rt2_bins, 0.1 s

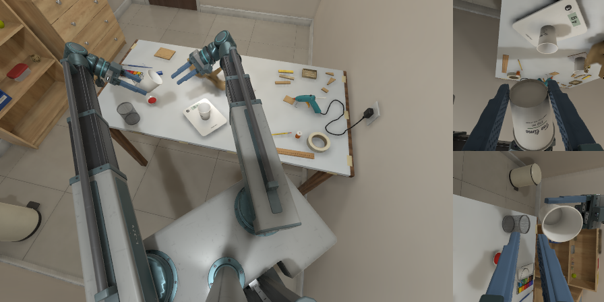R 651 -190 315, 28 82 -50, 41 37 83, 22. L 705 -60 288, -43 -66 -62, 89 -44 -15, 48. Camera 16 -34 877, 39 -24 -89, -53 -85 0

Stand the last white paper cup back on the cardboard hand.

0 132 137 128 126 124 131 186 128 128 128 128 128 128 103
